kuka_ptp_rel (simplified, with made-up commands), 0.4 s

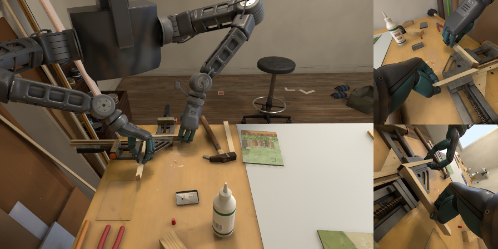R joints 103 47 -125 128 -137 35 -155, 441 -82 945, 34 -12 -93, 27 96 -2, 6, tips 16 33 124, 20 54 126, 5 53 125, -13 49 122. L joints -63 134 37 132 51 -24 85, 375 92 933, -28 -24 -93, -88 46 14, 6, tips 15 -37 124, 21 -58 126, 4 -60 125, -13 -60 122. Torso joints 378. Camera 1089 -215 1520, -75 35 -56, 45 89 -4

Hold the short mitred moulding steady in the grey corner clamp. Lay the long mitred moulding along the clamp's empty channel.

R: PTP_REL {A1 -2.37, A2 -0.69, A3 0.64, A4 -0.08, A5 -2.89, A6 0.78, A7 1.73}
R: GRIP(0.0)
R: SET_thumb({thumb_x -1.2, thumb_y -0.2, thumb_z -0.6})
L: GRIP(0.0)
